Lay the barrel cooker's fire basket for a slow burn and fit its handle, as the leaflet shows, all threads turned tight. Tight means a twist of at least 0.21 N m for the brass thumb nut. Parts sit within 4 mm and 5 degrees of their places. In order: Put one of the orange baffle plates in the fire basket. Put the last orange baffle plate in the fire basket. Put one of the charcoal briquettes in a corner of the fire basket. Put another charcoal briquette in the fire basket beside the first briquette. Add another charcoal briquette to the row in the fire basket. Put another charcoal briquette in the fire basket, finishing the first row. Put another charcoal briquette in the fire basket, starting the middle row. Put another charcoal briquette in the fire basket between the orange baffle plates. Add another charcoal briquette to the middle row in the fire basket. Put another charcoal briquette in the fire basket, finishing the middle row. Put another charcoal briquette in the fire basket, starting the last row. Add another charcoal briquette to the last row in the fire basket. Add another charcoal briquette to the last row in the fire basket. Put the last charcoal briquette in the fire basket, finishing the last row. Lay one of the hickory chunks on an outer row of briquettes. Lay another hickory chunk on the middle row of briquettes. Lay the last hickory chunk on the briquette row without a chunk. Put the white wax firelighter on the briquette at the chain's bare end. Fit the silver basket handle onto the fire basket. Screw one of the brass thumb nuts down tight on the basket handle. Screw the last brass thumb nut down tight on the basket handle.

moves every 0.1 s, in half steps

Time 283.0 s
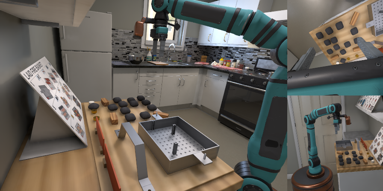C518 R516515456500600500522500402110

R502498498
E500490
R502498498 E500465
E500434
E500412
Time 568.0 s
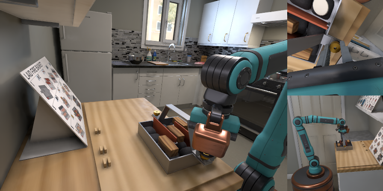C518 R547574342500600500584500446026

R500498500498660501500
R501498501500660503500
R502498501502660501500
R502498501502660501500
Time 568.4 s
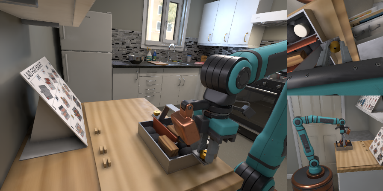C518 R547574342500600500527500404025

R502498500500644500500
R502498502500600500500
R502498501500540500510
R503498501501464502508
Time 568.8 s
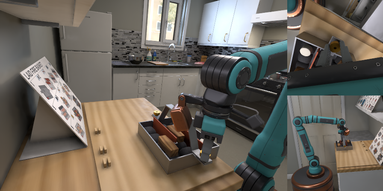C518 R547574342500600500459500409025

R503498501501404502500
R503498501501366502500
R502498501500348500500
R502498502500342500500
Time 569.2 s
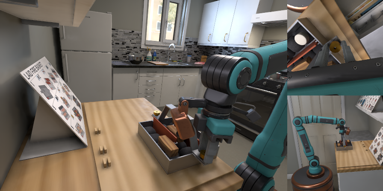C518 R547574342500600500512500401033

R502498500500340500500
R500498500500340500500
R502498501500340500500
R501498501500340500500
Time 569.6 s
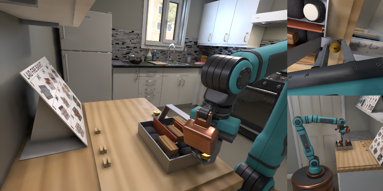C518 R547574342500600500581500441033

R501498502500340500500
R501498502500340500500
R500498500500340500500
R502498500500340500500
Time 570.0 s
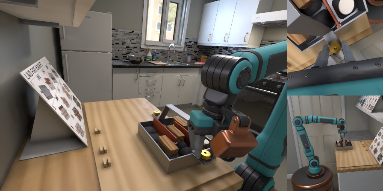C518 R547574342500600500598500520033

R502498500500340500500
R502498501500340500500
R502498501500340500500
R501498501500340500500
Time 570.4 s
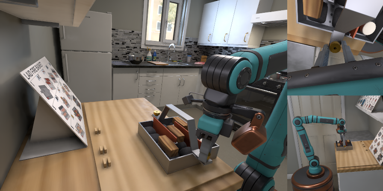C518 R547574342500600500560500580033

R503498501500340500500
R502498499502362499500
R502498500502404500500
hold
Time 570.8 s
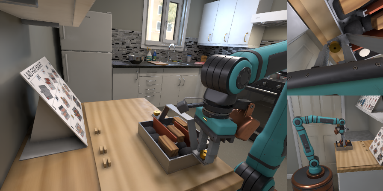C518 R547574342500600500485500599033

hold
hold
hold
hold
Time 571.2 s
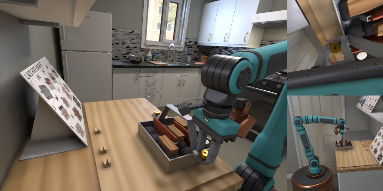C518 R547574342500600500470500595033

R502498501500546500479
R502498501499592502500
R502498501499632502500
R502498500500650502500
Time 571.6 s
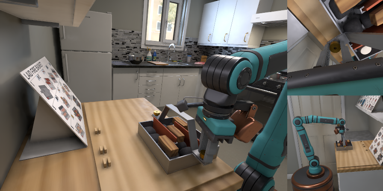C518 R547574342500600500494500600027

R502498502498656500500
R502498501498658500500
R501498502498658501500
R501498502498656501500
